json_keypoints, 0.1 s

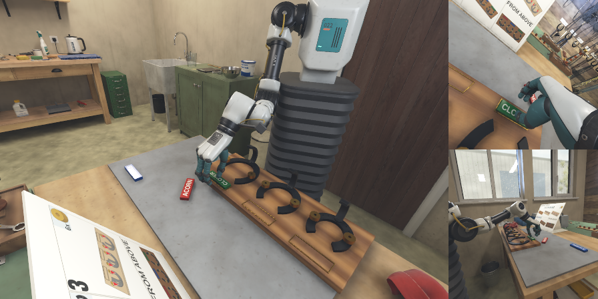R 536 -302 54, 1 1 -100, 84 -55 0, 28, tips 14 26 124, 24 69 126, 6 69 125, -10 40 66, -22 39 60. Base. Camera 1031 -159 447, -85 -20 -50, -25 97 5
{"arm": {"points": [534.5, -302.7, 174.1, 515.5, -288.8, 54.0, 555.6, -315.2, 54.2], "thumb": [14.4, 25.9, 123.7], "index": [23.9, 68.9, 125.6], "middle": [6.1, 69.1, 124.9], "ring": [-10.3, 39.9, 65.8], "little": [-21.7, 38.6, 59.5]}, "base": [0.0, 0.0, 0.000]}

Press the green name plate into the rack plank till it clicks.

{"arm": {"points": [533.2, -304.6, 183.0, 508.7, -287.6, 62.9, 558.9, -320.7, 63.0], "thumb": [16.4, 17.4, 125.7], "index": [23.9, 73.9, 125.6], "middle": [6.1, 74.1, 125.9], "little": [-21.4, 38.6, 59.5]}, "base": [0.0, -0.1, 0.000]}
